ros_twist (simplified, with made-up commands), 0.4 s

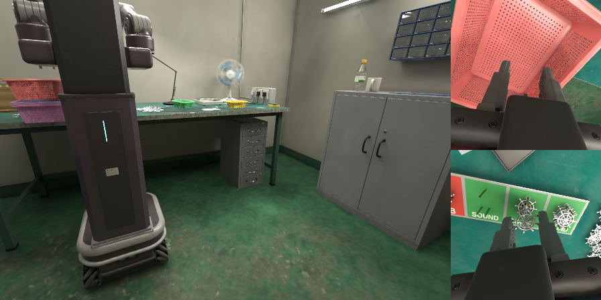R 502 -30 812, -1 0 -100, 37 -93 0, 34. L 327 245 1013, -1 0 -100, 19 -98 -1, 41. Base. Camera -1108 -65 963, 84 -43 -32, -45 -89 2

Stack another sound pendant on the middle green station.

right_twist: {linear: {x: 0.002, y: 0.002, z: -0.009}, angular: {x: 0.00, y: 0.00, z: 0.00}}
right_gripper: {position: 0.028}
left_twist: {linear: {x: 0.000, y: 0.000, z: 0.000}, angular: {x: 0.00, y: 0.00, z: 0.00}}
left_gripper: {position: 0.041}
cmd_vel: {linear: {x: 0.000, y: 0.000}, angular: {z: 0.000}}
